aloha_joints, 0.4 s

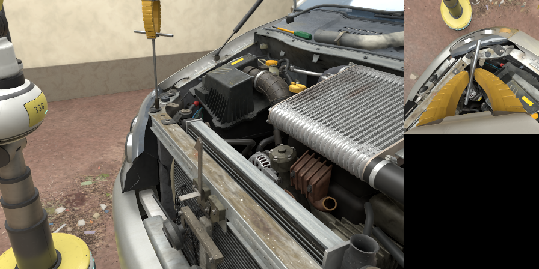R joints -1 21 112 0 90 -168, 585 13 1286, 0 0 -100, 18 98 0, 13. Torso joints 327. Camera 755 -1155 1480, -1 90 -43, 100 1 0
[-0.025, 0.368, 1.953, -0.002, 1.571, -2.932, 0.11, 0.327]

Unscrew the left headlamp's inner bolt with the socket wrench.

[-0.025, 0.359, 1.936, -0.002, 1.571, -2.699, 0.47, 0.327]
